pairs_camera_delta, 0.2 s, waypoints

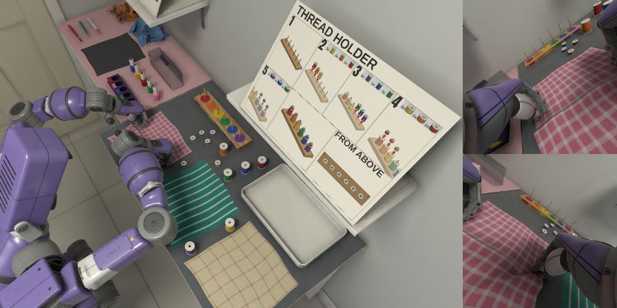R -250 17 1278, 0 56 83, 82 -48 32, 0, tips 12 57 120, 21 49 125, 2 50 125, -12 47 122. L -365 -116 1370, 0 56 83, -82 48 -32, 0, tips 15 -56 122, 27 -53 122, 4 -47 122, -12 -51 122. Base. Camera 1081, 0 -56 -83

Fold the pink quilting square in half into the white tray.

R: position x=+0 y=-1 z=-1 thumb thumb_x=+5 thumb_y=+15 thumb_z=-8 index index_x=-2 index_y=-15 index_z=-7 middle middle_x=+3 middle_y=-7 middle_z=-4 ring ring_x=-1 ring_y=+2 ring_z=+0 | L: position x=+0 y=-1 z=-2 thumb thumb_x=-6 thumb_y=+13 thumb_z=+3 index index_x=+1 index_y=-1 index_z=-1 middle middle_x=-1 middle_y=-5 middle_z=+2 ring ring_x=+0 ring_y=-1 ring_z=+0
